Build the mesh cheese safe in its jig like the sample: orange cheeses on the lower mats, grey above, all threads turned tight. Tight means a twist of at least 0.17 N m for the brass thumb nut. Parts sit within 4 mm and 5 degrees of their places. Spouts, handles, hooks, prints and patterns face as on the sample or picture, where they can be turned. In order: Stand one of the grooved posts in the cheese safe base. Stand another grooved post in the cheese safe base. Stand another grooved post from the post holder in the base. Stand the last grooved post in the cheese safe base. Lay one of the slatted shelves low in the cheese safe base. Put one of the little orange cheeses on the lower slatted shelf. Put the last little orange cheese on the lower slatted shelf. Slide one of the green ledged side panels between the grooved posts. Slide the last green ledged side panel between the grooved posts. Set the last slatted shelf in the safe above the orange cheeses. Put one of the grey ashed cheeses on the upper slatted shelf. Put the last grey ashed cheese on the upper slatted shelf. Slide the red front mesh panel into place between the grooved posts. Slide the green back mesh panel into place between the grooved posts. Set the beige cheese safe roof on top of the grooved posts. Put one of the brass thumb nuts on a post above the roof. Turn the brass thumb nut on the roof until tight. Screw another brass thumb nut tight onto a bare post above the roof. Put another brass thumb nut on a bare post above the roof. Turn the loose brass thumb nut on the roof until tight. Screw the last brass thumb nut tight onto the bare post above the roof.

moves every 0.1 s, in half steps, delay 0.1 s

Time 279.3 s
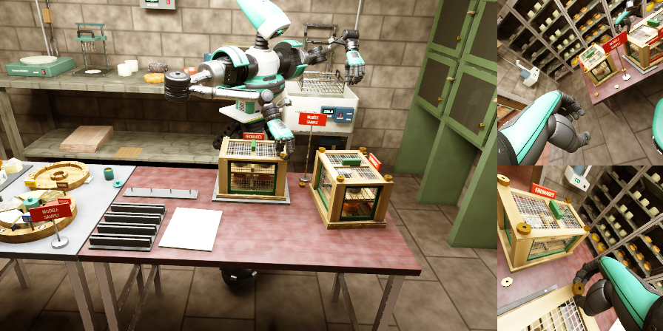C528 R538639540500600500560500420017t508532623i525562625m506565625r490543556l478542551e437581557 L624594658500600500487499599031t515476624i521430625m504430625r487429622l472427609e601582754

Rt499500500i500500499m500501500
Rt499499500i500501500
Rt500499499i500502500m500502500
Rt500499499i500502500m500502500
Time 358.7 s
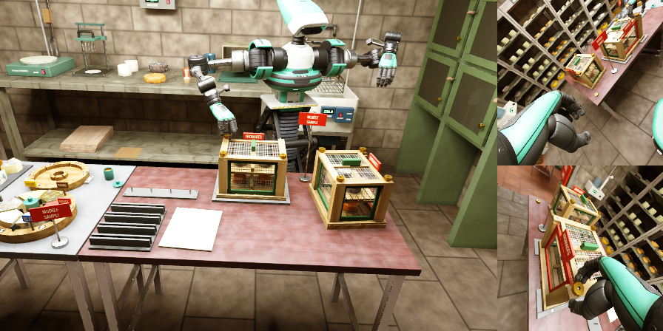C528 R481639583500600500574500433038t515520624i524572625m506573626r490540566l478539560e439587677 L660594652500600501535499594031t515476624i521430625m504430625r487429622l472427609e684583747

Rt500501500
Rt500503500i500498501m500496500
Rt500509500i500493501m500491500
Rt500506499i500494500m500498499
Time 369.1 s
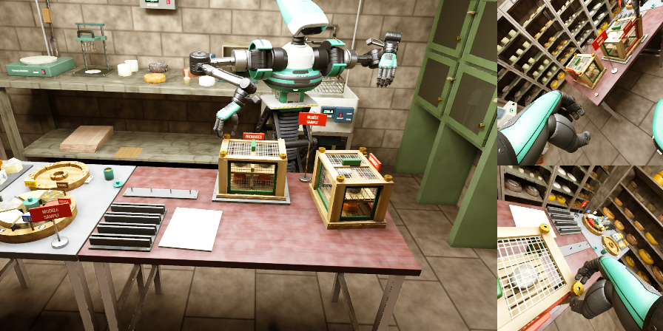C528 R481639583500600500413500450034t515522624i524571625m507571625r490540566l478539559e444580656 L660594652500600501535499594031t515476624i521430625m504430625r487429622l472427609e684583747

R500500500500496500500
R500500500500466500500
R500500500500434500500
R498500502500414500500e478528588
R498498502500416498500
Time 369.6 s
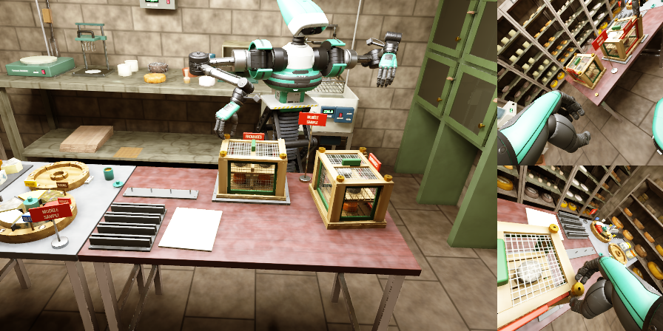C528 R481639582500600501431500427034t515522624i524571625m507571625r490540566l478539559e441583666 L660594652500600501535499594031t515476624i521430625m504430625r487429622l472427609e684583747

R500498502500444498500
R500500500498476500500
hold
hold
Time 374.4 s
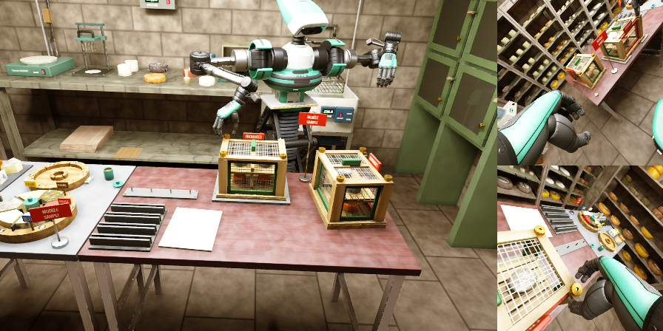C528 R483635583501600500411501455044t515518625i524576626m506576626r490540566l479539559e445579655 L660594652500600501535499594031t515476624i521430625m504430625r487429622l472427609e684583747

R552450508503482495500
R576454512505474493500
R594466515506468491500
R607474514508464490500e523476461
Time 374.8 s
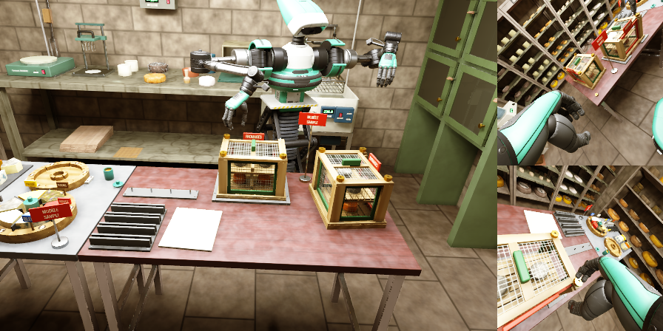C528 R496626585505600504419506442044t515517625i524577626m507576626r490540566l479539559e447577651 L660594652500600501535499594031t515476624i521430625m504430625r487429622l472427609e684583747

R611482518508462490500e528470454 Le500494502
R612486520508462490500e534472453
R610496522509460492500e536476453
R608502524509460492500e540480452
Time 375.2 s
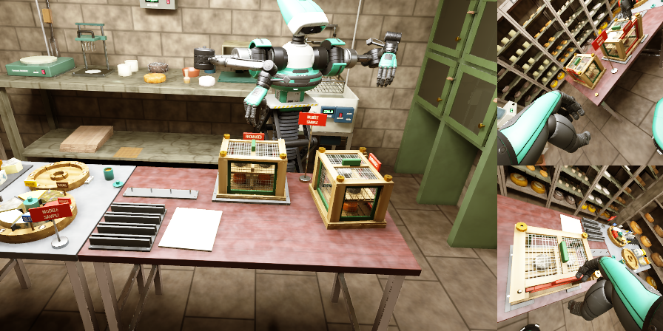C528 R519624590508599512438514423044t515517625i524577626m507576626r490540566l479539559e454571641 L660594652500600501535499594031t515476624i521430625m504430625r487429622l472427609e684583747

R603508529505460495500e539480456
R597520539502460498500
R590532544500460500500
R586540547498460498500
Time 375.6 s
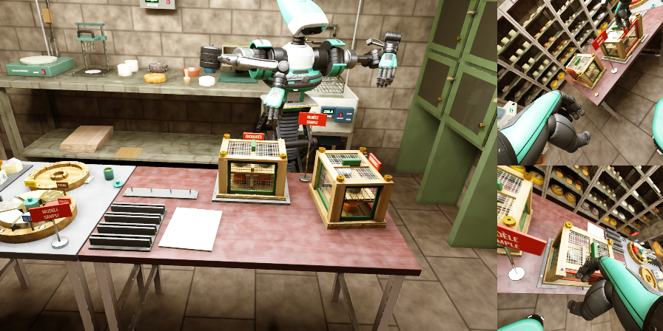C528 R539627597506599516462517409044t515517625i524577626m507576626r490540566l479539559e462568632 L660594652500600501535499594031t515476624i521430625m504430625r487429622l472427609e684583747

R585546549496458499500
R583548550494458499500e553500459
R582548546494460501500
R583548539496460501500
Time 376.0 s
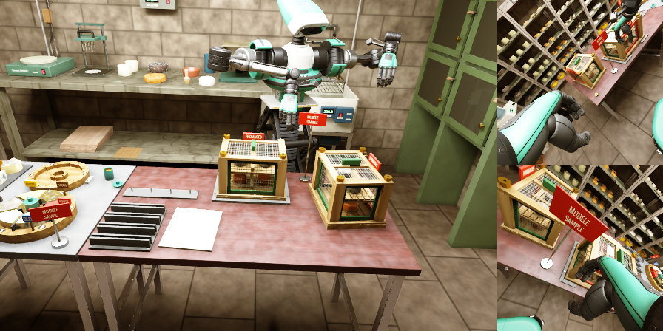C528 R558638608500599513493513401044t515517625i524577626m506576626r490540566l479539559e474568623 L660594652500600501535499594031t515476624i521430625m504430625r487429622l472427609e684583747

R587550528496460499500
R589550518495460497500e571514464
R590548503493460497500
R592546491493460497500
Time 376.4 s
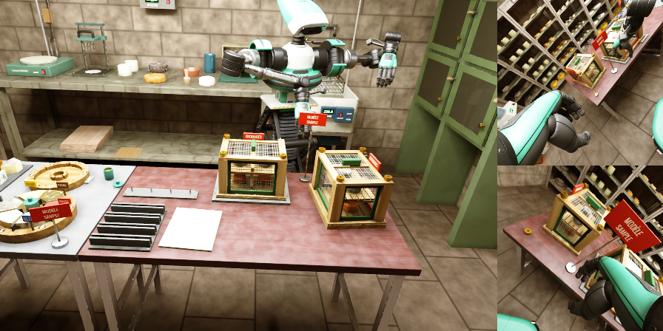C528 R576648611498600509521510403044t515517625i524577626m506576626r490540566l479539559e489571616 L660594652500600501535499594031t515476624i521430625m504430625r487429622l472427609e684583747

R596548482495460497500
R597548476495460497500e570520483
R598548471495460497500
R598546469493460497500
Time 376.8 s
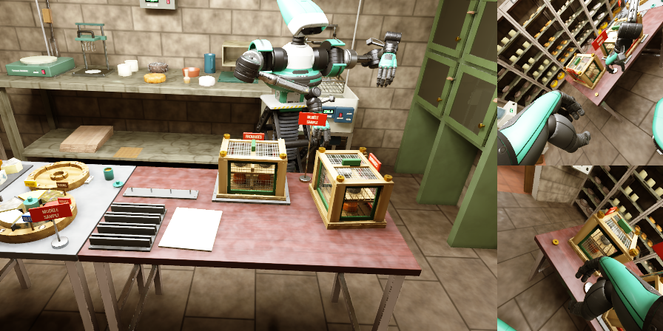C528 R593657607497600506545507411044t515517625i524577626m506576626r490540566l479539559e504576612 L660594652500600501535499594031t515476624i521430625m504430625r487429622l472427609e684583747

R598548469495460497500
R596548468495460495500e571530501
R593548462495462495500e570530505
R589548455495466495500e571532509
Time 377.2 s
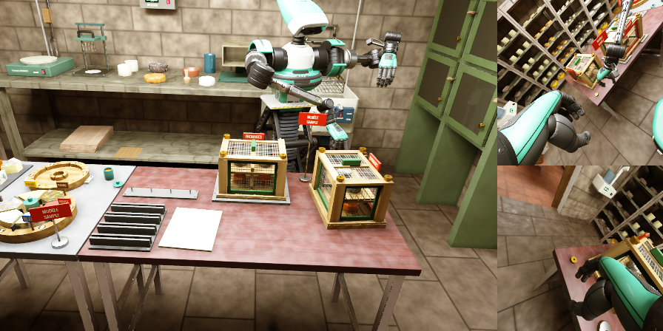C528 R613667601497600503568504427044t515517625i524577626m506576626r490540566l479539559e519582612 L660594652500600501535499594031t515476624i521430625m504430625r487429622l472427609e684582747

R581548444495474495500e568538514
R569546434497480494500e564538516
R549540428e554536518
R534532431497498496500e546534518
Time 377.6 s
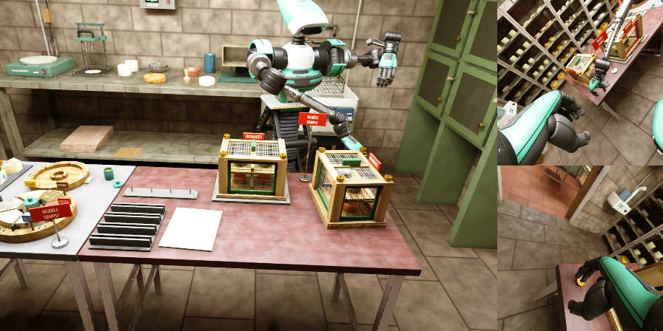C528 R628676590499600501578502438044t515517625i524577626m506576626r490540566l479539559e533590616 L660594652500600501535499594031t515476624i521430625m504430625r487429622l472427609e684583747

R518520446e531524514
R507512462498504498500
R500504478
hold
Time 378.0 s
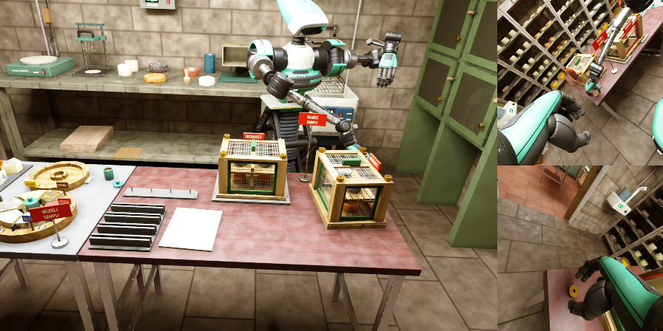C528 R630680582500600500578500437044t515517625i524577626m506576626r490540566l479539559e538593618 L660594652500600501535499594031t515476624i521430625m504430625r487429622l472427609e684583747

hold
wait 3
R498500498
hold
R500500498
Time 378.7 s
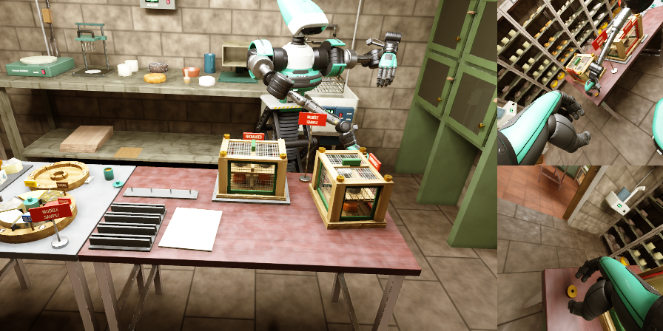C528 R630680582500600500577500437044t515517625i524577626m506576626r490540566l479539559e538594618 L660594652500600501535499594031t515476624i521430625m504430625r487429622l472427609e684583747

hold
hold
hold
R498512502
R498524502
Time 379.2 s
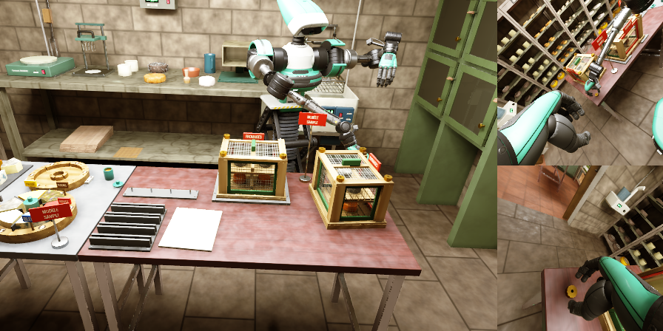C528 R630680582500600500577500437044t515517625i524577626m506576626r490540566l479539559e538594618 L660594652500600501535499594031t515476624i521430625m504430625r487429622l472427609e684583747

R498532502
R498530500
R500520500
hold
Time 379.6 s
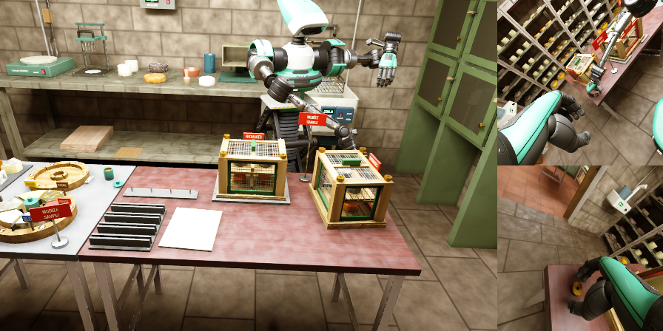C528 R630686582500600500577500437044t515517625i524577626m506576626r490540566l479539559e539598619 L660594652500600501535499594031t515476624i521430625m504430625r487429622l472427609e684583747

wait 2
Rt500505500i500496500m500497500
Rt500510500i500491500m500491500
Rt500513500i500487500m500488500
Rt500503500i499497500m500497500
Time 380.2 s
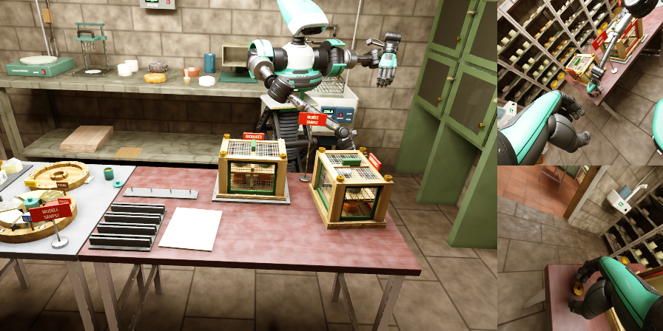C528 R630686582500600500577500437032t515524625i524570626m506571626r490540566l479539559e539598620 L660594652500600501535499594031t515476624i521430625m504430625r487429622l472427609e684583747

Rt500506499i499496499m500497499r500500499l500500499
Rt500511497i499494498m500495498r500500497l500500498
R498498500t501515496i499491498m499492498l501500497
R496492503r500500497
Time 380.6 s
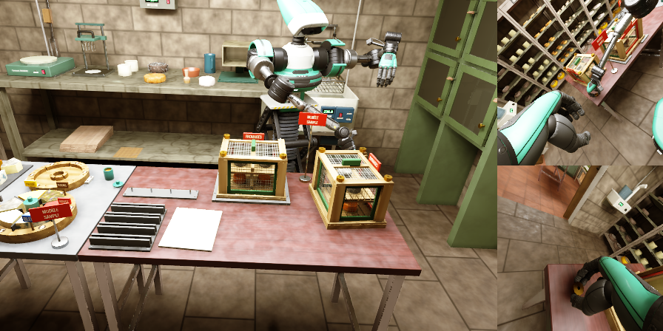C528 R630686582500600500577500437020t515530624i524565625m506565625r490540564l479539557e539598620 L660594652500600501535499594031t515476624i521430625m504430625r487429622l472427609e684583747

R493484505500502500500r500500497l501501497
R486468511500506500500r500500497
R475452517500510500500r500500497l500500498
R460436526500510500500r500501497l500500498e446446474
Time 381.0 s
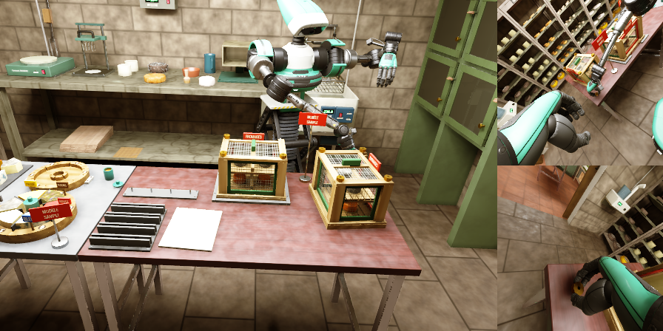C528 R628682583500600500576500435019t515530624i523565625m506565625r490540561l479540555e534594617 L660594652500600501535499594031t515476624i521430625m504430625r487429622l472427609e684583747

R447428534e434438474
R432426539500500500500r500501498l500501498e421438478
R421430543500494500500e408442485
R411436545502484502500
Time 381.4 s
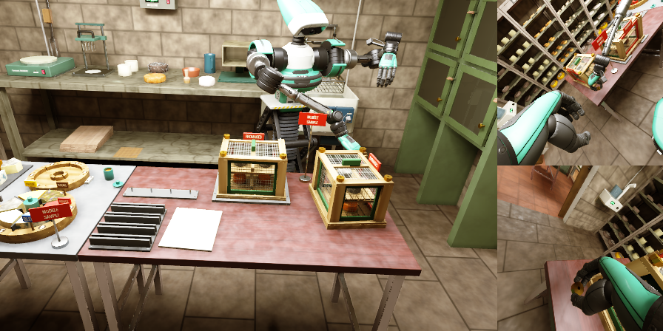C528 R617668590501600499574499432019t515530624i523565625m506565625r490541558l479540552e518581612 L660594652500600501535500594031t515476624i521430625m504430625r487429622l472427609e684582747

R405446548502476502500r500501499l500501499
R403448547502472502500
R403450549500470500500e390452521
R401450545500470502500r499501499e390448531
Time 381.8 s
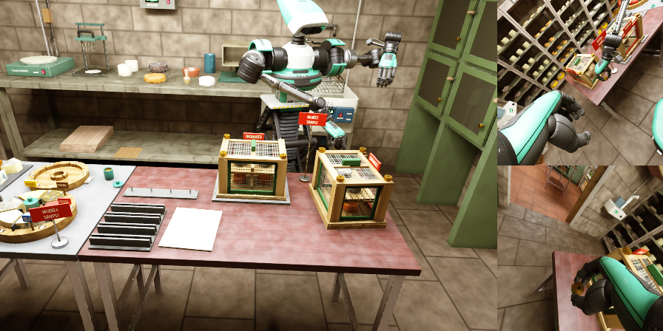C528 R598656599501600499583499445019t515530624i523565625m506565625r490542557l478541551e496572614 L660594652500600501535499594031t515476624i521430625m504430625r487429622l472427609e684583747

R399452546502470502500e394454542 Le501504496
R400450539502472502500e388464554
R399454535502474500500e384492567
R395454526502480500500e378520578 Le502498500
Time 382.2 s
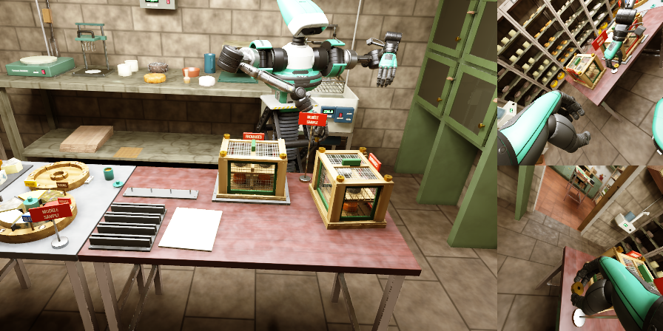C528 R578646607501600499592499462019t515530624i523565625m506565625r490542556l478541551e473565624 L660594652500600501535499594031t515476624i521430625m504430625r487429622l472427609e684582747

R391462515502488502500e383538591
R391454496e399530599
R388466491502500502500e416538603
R392466478502506502500
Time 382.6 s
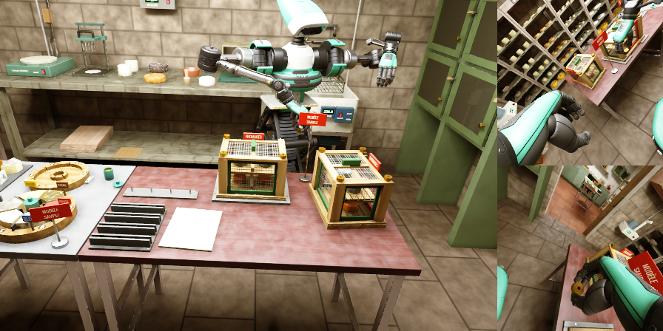C528 R557638609502600499595498468019t515530624i523565625m506565625r490542556l478541551e452573643 L660594652500600501535499594031t515476624i521430625m504430625r487429622l472427609e684583747

R398470466502512502500
R415474451500518502500
R435478437500524502500
R464486425502530502500
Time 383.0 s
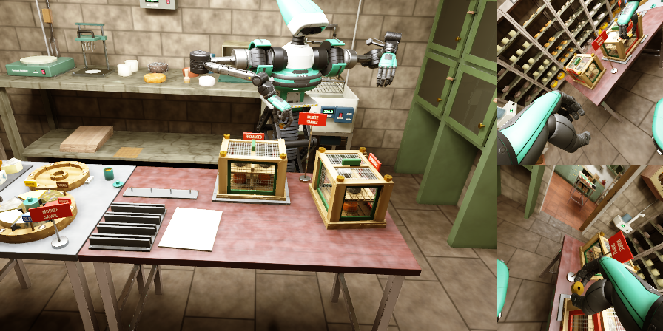C528 R538632602502600499591498459019t515530624i523565625m506565625r490542556l478541551e444579656 L660594652500600501535499594031t515476624i521430625m504430625r487429622l472427609e684583747

R489494419502534502500
R508498425500532502500
R518500435498528502500
R518502454498520500500e524478463
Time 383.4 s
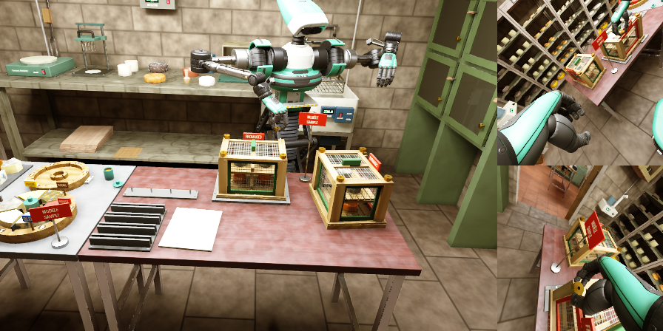C528 R536631587501600501580500440019t515530624i523565625m506565625r490542556l478541551e449575648 L660594652500600501535499594031t515476624i521430625m504430625r487429622l472427609e684583747

R511502471500514500500e520480476
R504500487e508490488
R501500496
hold
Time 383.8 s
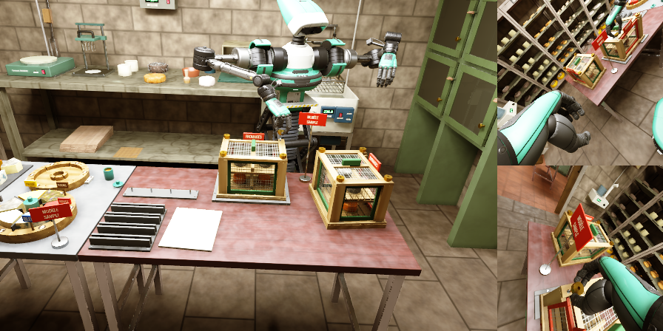C528 R538631581500600501575500434019t515530624i523565625m506565625r490542556l478541551e451573645 L660594652500600501535499594031t515476624i521430625m504430625r487429622l472427609e684583747

hold
Rt500512497i499492498m501494498r500501500
hold
hold
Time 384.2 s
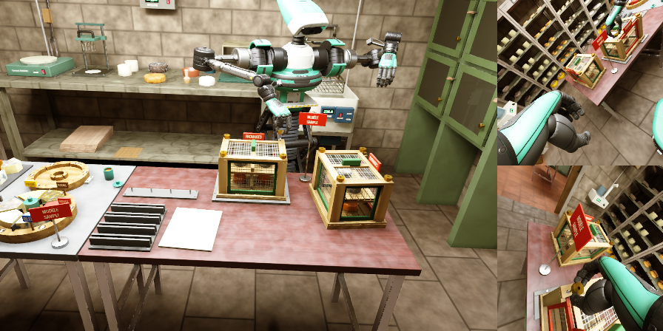C528 R538631581500600501575500434019t515530624i523564625m506565625r490543556l478541551e451573645 L660594652500600501535499594031t515476624i521430625m504430625r487429622l472427609e684583747

R500500502
hold
hold
Rt502513496i499494498
hold
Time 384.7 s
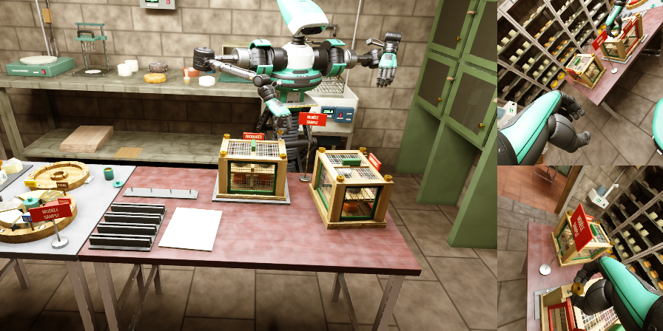C528 R538632581500600501575500434019t514530624i524564625m507565625r490543556l478541551e451573645 L660594652500600501535499594031t515476624i521430625m504430625r487429622l472427609e684583747

hold
R500508502
R502518502
R502520502
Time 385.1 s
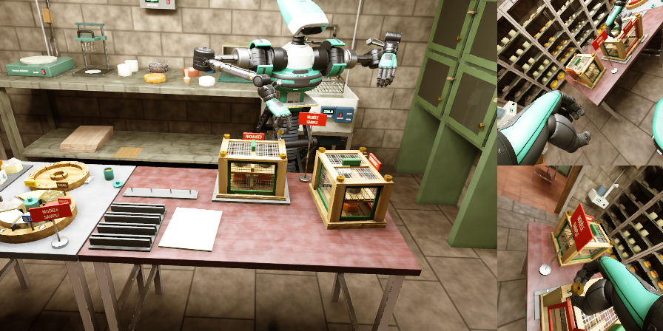C528 R538633582500600501575500434019t515530624i524564625m507565625r490543556l478541551e451573644 L660594652500600501535499594031t515476624i521430625m504430625r487429622l472427609e684583747

R502516500
R500512500
R500512500
R500510500
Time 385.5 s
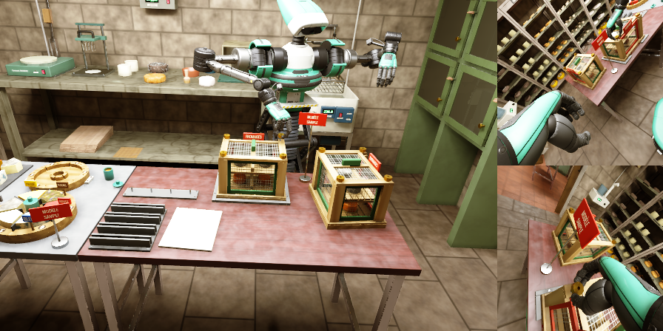C528 R539636582501600501575500434019t515530624i524564625m507565625r490543556l478541551e451573644 L660594652500600501535499594031t515476624i521430625m504430625r487429622l472427609e684583747

R500514500
hold
R498512498
hold
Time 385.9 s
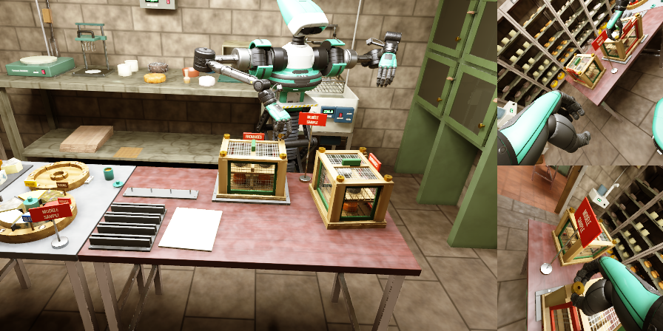C528 R539636582501600500575499434019t515530624i524564625m507564625r490543556l478541551e451573644 L660594653500600500535500594031t515476624i521430625m504430625r487429622l472427609e684583747

hold
hold
R498506500
R498502500
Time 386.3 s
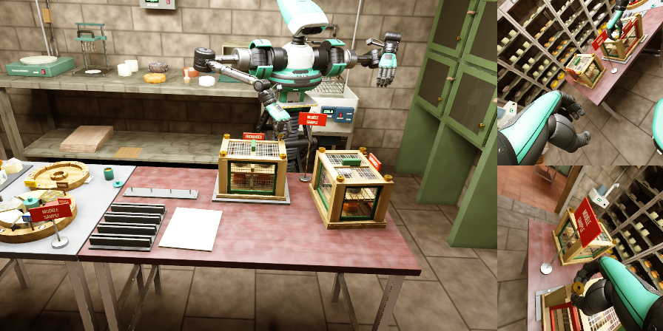C528 R539636582501600500575500434019t515530624i524564625m507564625r490543556l478541551e451573644 L660594653500600501535500594031t515476624i521430625m504430625r487429622l472427609e684583747

R498496498
R498488500
R498486500
R500486500
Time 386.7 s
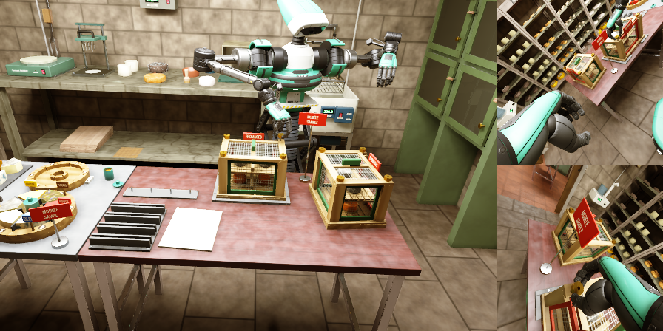C528 R539634581500600501575500434019t515530624i524564625m507565625r490543556l478541551e451573644 L660594652500600501535499594031t515476624i521430625m504430625r487429622l472427609e684583747

R500492500
hold
hold
R500506500
R500512502t502512497i499493498m499494497
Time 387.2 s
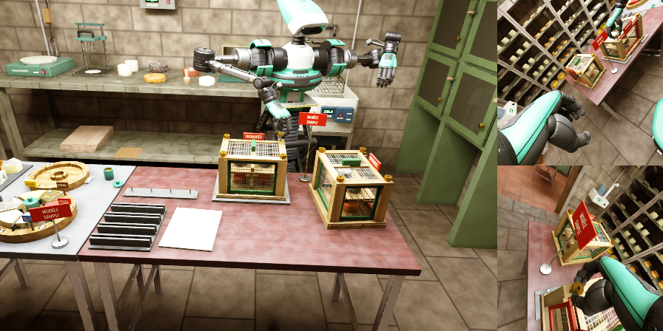C528 R539634581500600500575500434019t515530624i524564625m507565625r490543556l478541551e451573644 L660594652500600501535499594031t515476624i521430625m504430625r487429622l472427609e684583747

R500514502
R500512500
R500512500
R500512500
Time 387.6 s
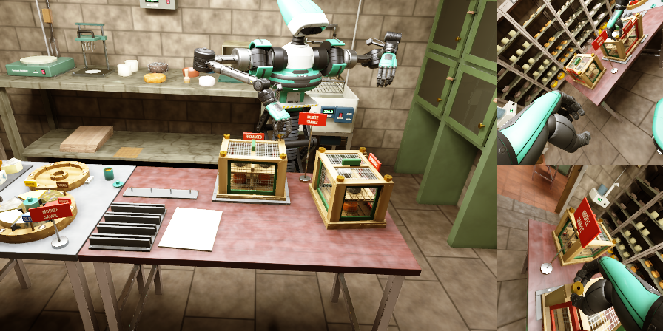C528 R539637581500600501575500434019t516530624i524564625m506564624r490543556l478541551e451574644 L660594652500600501535499594031t515476624i521430625m504430625r487429622l472427609e684583747

hold
hold
hold
R500502502500528502500
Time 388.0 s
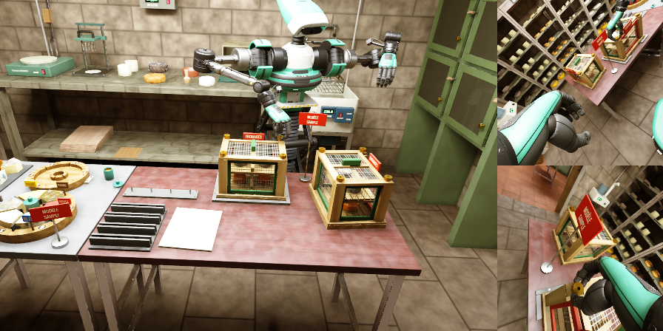C528 R538638581500600501574500433019t516530624i524564625m506564624r490543556l478541551e451574644 L660594652500600501535499594031t515476624i521430625m504430625r487429622l472427609e684583747

R500502502500558502500
R502502502500574500500e515490483
R502500500498572498500
R500500500498548500500
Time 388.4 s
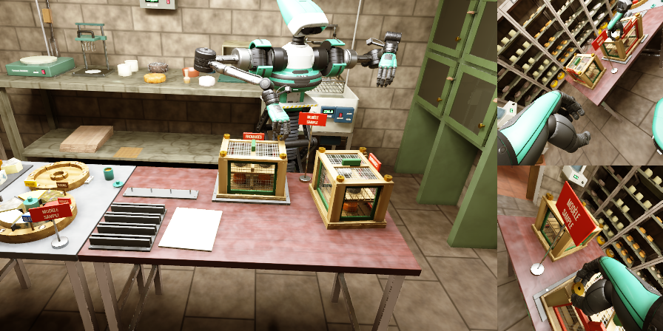C528 R539638582500600500541500409019t515530624i524563625m506564624r490543556l478541551e453572641 L660594652500600501535499594031t515476624i521430625m504430625r487429622l472427609e684583747

hold
R500500500500504500500
hold
hold
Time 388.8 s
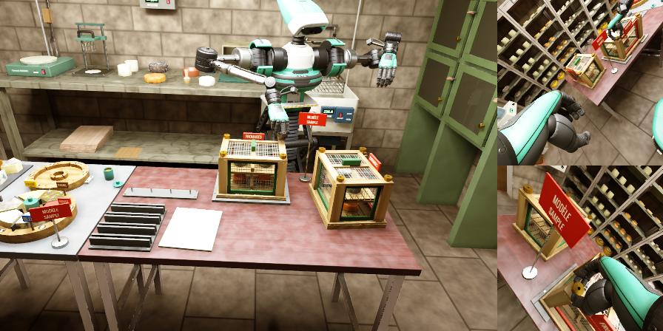C528 R539638582501600500532500405019t515530624i524563625m506564624r490543556l478541551e454572640 L660594652500600501535499594031t515476624i521430625m504430625r487429622l472427609e684583747

R496502489t501507498i499497499m500498499
R494504479500500502500t499500500i500499500m500499500
R508504480t499500500i500501500m500502500
R526504485t499501499i500503500
